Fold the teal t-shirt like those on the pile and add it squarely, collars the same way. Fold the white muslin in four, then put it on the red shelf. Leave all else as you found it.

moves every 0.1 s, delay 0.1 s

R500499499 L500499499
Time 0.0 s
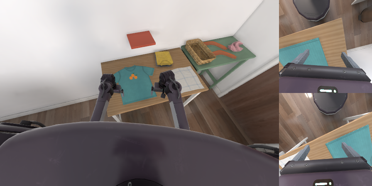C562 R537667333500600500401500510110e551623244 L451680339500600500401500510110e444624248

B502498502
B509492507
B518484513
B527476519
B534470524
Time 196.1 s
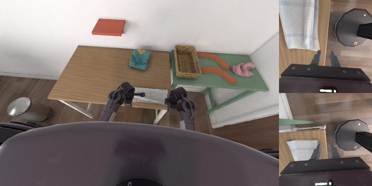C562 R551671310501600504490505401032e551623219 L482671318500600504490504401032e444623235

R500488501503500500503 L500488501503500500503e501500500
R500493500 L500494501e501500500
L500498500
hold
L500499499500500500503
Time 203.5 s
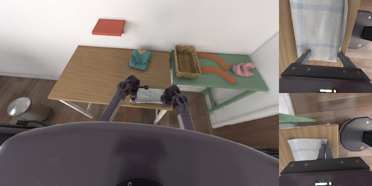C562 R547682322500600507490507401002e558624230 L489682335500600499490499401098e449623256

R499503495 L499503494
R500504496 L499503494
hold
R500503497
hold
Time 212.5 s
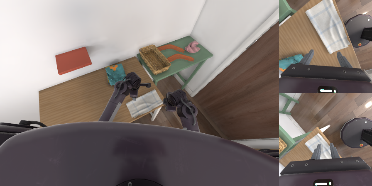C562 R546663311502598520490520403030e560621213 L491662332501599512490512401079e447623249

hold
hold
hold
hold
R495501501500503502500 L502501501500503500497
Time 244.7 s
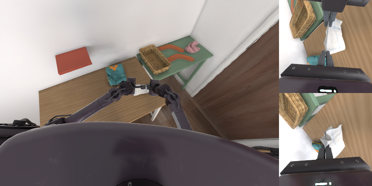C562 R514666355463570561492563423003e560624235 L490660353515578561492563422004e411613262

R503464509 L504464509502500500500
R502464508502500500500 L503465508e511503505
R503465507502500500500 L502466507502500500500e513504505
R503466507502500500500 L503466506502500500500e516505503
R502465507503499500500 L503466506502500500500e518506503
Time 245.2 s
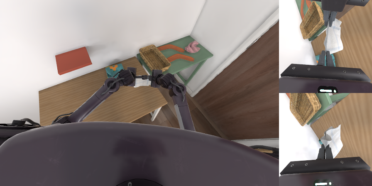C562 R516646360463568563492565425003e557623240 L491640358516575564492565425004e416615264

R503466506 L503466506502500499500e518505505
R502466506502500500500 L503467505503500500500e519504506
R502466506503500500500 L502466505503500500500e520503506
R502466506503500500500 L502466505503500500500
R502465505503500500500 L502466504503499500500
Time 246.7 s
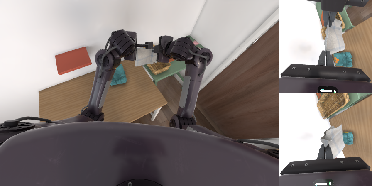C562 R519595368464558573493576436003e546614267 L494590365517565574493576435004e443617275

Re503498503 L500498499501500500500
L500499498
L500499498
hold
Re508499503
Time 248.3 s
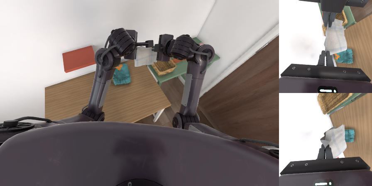C562 R518594369463558573493577436003e548613270 L493589365516564575493577436004e442616276

B509526566
B510527570
B510528572
B510528571
B510526567
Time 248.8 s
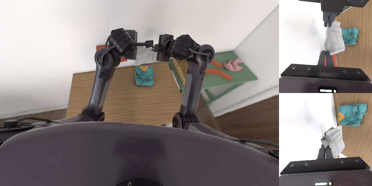C562 R518594368464558573493577436003e550613269 L494589365517564575493577436004e444616275

B509523561
B507520552
B506516541
B504511529
B502506516
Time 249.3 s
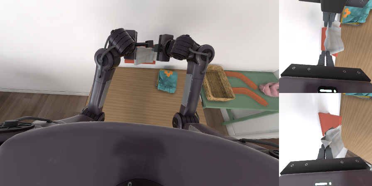C562 R519594368464558573493577436003e551613268 L494589364517564575493577436004e445616275

hold
hold
hold
hold
hold
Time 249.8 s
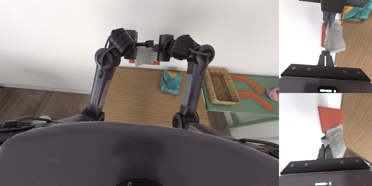C562 R518594368464558573493577436003e549613269 L494589365517564575493577436004e443616276

hold
hold
hold
hold
hold
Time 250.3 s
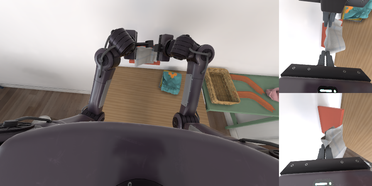C562 R519594368464558573493577436003e550613269 L494589365517564575493577436004e444616275

hold
hold
hold
hold
hold
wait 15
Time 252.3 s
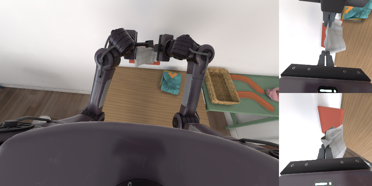C562 R519594368464558573493577436003e550613269 L494589365517564575493577436004e444616275

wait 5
R501499503 L500499503
R501499507 L500499508
R502499512 L501499513
R502499516500501500500 L501500517500501500500
R502499520 L502500522500502500500
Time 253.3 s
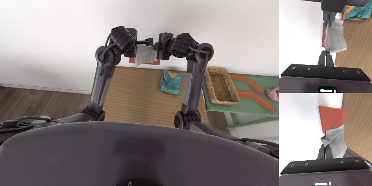C562 R519594372464558573493577436003e552612271 L494589369517564575493577436004e444615278

R502499523500502500500 L502499525
R502499524 L502499525500502500500
R503499523501502500500 L502499525501503500500
R503499522501503500500 L502499525501502500500
R502499522501503500500 L501499524500502500500
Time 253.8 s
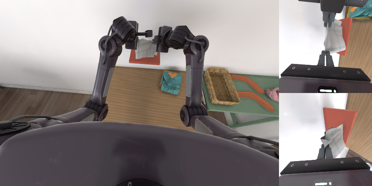C562 R520594385466558574491576436003e559608277 L495589383520564574490577436004e448611284

R502499522500502500500 L501500524500503499500
R503500522500503500500 L502500524
R502499521501503500500 L502499524501502500500
R502499521501503500500 L501499523501503500500e500485517
R502500520500503500500 L501500523500503500500
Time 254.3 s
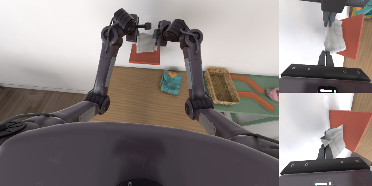C562 R521594399470558576488577437003e563601283 L496589397523564573488577437004e451605291

R502501520500503500500 L501501523500503500500
R501500520501503500500 L501501523500503500500
R502501520500503500500 L501501522501503500500
R502501519500503500500 L502501522501504500500
R501501519501504500500 L502501522500504500500
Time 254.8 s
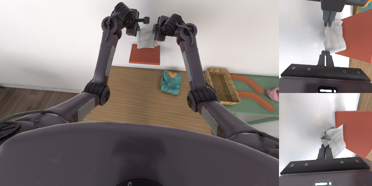C562 R522595411475558577484576437003e563594290 L497590411527564572484577438004e452597299

R501501519501504500500 L502501522500503500500
R502501517500504500500 L501502521500503500500
R501501515500503500500 L501501518501503500500
R501501512500503500500 L501501514501503499500
R501501508 L501500510500502500500
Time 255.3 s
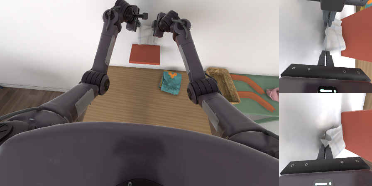C562 R523597422480558579480576439003e561586295 L498592424532564570480576439004e453587306

R500500504501501500500 L501500506500502500500
R500499501
hold
hold
hold
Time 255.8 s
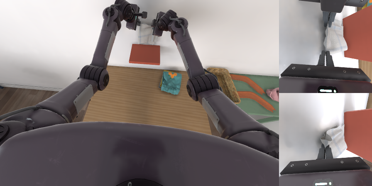C562 R523597425482558580478577440003e560583297 L499592428534564569478577440004e453582308

hold
hold
hold
R500499497
L500498498
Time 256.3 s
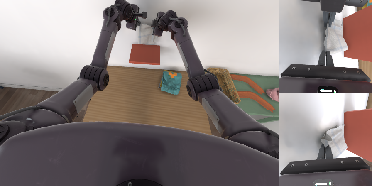C562 R523597425482558580478577440003e560583297 L499593428534564569478577440004e453583308

hold
L500499498
hold
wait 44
R500501498 L500501498
R500503498499501500500 L499503498
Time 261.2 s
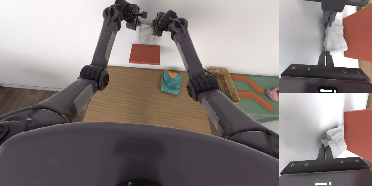C562 R523597425482558580478577440003e560583297 L499592428534564569478577440004e453582308

R500505498 L499506497
R500506498 L500507497
R500508496 L500508497
R500508495 L500508496
R500507495 L500507494
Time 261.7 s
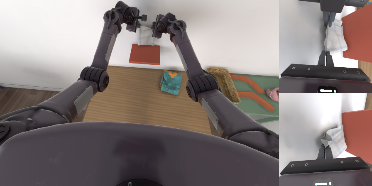C562 R523601425482558579478576439003e560584296 L498596428534564569478577440004e453584307

R500506494 L499505493e496501500
R499504491500499500500 L499504491500498500500
R499503489500497500500 L499504487500497500500
R500503486500496500500 L498502483500497500500
R500502484501496500500 L498502480500497500500
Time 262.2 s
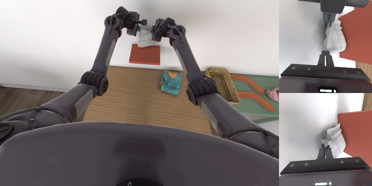C562 R523605422481558579479576439003e561588294 L498600424532564570480577439004e452589304

R498503483500496500500 L499503480500496500500
R498503484500496500500 L499504481500496500500
R499504486500497500500e500508494 L498505483500496500500
R499507487500497500500 L498507485500497500500
R498509488500496500500 L499508485500497500500
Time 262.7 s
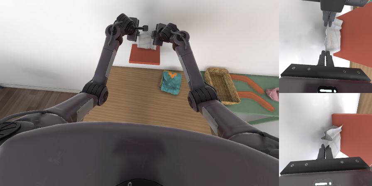C562 R522607414475558578484576438003e564595289 L497602414527564572484577438004e449599297

R499509488500496500500 L499509485500496500500
R499510488500497500500 L499510485500497500500
R499511488500497500500 L499511485500497500500
R498511489500497500500 L498511487500497500500
R499511489500497500500 L498511488500498501500
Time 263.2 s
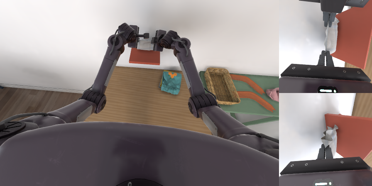C562 R521613408470558576488576437003e566600284 L496608407523564573488577437004e446605291

R499510490500497500500 L499511488500498501500
R499510490500498500500 L500510488500497500500
R499510490500498500500 L499510488
R499510490500498500500 L499510489501498500500e491503496
R499510491500498500500 L499511489500498500500e490502497
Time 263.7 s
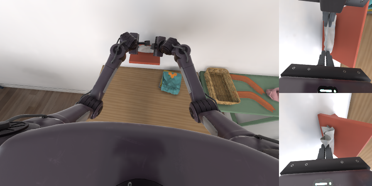C562 R521619403467558574491576436003e568604280 L496614401519564574490576436004e442609286

R499511491500498500500 L499510490500498500500
R499511491 L499511490
R500510492500499500500 L500511491500499500500
R500509493500498500500 L500508492
R500507494 L499508493500499500500
